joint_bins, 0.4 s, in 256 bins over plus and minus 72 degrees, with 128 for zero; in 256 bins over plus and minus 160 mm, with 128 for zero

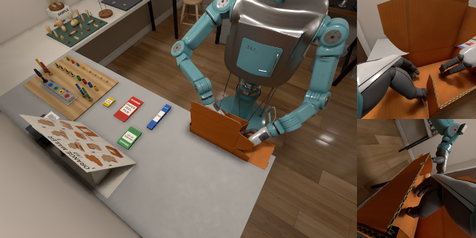R joints 56 30 -65 98 57 -49 -41, 527 -36 19, 42 4 -91, 1 100 4, 45, tips 15 17 125, 21 77 125, 4 77 125. L joints 22 21 -16 104 47 -59 29, 522 103 32, -5 -67 -74, -100 7 0, 45, tips 16 -17 124, 21 -77 126, 4 -77 125. Torso joints 239. Base. Camera 1018 117 853, -44 -33 -83, -54 84 -5

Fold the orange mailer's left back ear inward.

128 128 128 128 128 128 128 114 128 128 128 128 128 128 128 128 128 129 139 143 110 165 133 108 122 127 128 128 128 128 128 128 128 128 128 128 128 128
